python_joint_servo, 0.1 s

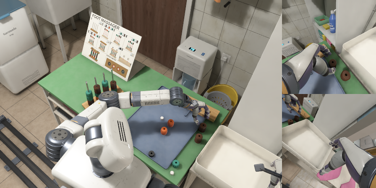R joints -33 70 76 117 86 -97 7, 355 -518 272, 0 0 -100, 100 0 0, 96, tips 15 -12 123, 21 106 124, 4 106 125, -13 107 122, -28 104 102. L joints 71 3 -73 69 62 -51 50, 615 -190 95, -20 -46 -87, -92 39 1, 50, tips 15 -14 124, 23 -79 126, 7 -79 125, -10 -40 66, -21 -39 60. Torso joints 672. Base. Camera -203 -269 1186, 57 31 -76, 48 -88 0
right.servo_j([-0.573, 1.214, 1.320, 2.035, 1.497, -1.697, 0.117])
right.gripper.move(0.096)
right.move_thumb(0.015, -0.012, 0.123)
right.move_index(0.021, 0.106, 0.124)
right.move_middle(0.004, 0.106, 0.125)
right.move_ring(-0.013, 0.107, 0.122)
right.move_little(-0.028, 0.104, 0.102)
left.servo_j([1.242, 0.051, -1.283, 1.197, 1.084, -0.891, 0.878])
left.gripper.move(0.050)
left.move_thumb(0.015, -0.014, 0.124)
left.move_index(0.023, -0.079, 0.126)
left.move_middle(0.007, -0.079, 0.125)
left.move_ring(-0.010, -0.040, 0.066)
left.move_little(-0.021, -0.039, 0.060)
torso.move(0.672)
base.move(0.000, 0.000, 0.000)

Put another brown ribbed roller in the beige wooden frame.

right.servo_j([-0.572, 1.214, 1.320, 2.037, 1.498, -1.697, 0.120])
left.servo_j([1.206, 0.006, -1.297, 1.129, 1.051, -0.842, 0.865])
left.move_thumb(0.016, -0.015, 0.124)
